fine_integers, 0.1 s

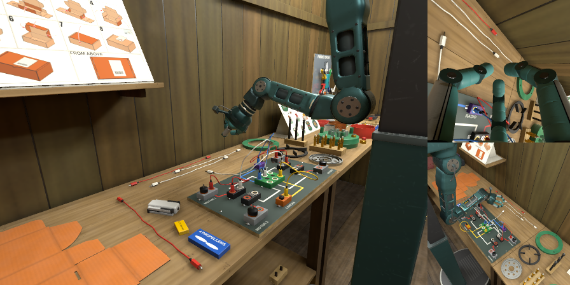R 443 -3 187, 74 -33 -58, -3 -88 47, 19, tips 0 -18 153, 15 9 152, -15 9 152. Base. Camera -172 689 396, 69 -68 -27, -71 -71 -3
44296,-295,18691,24421,2360,10987,1856,0,-1773,15266,1527,882,15217,-1505,869,15223,0,0,0

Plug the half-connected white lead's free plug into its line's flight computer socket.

44919,934,16666,25689,-1067,11332,1815,0,-1770,15270,1543,848,15222,-1518,834,15227,8,0,3
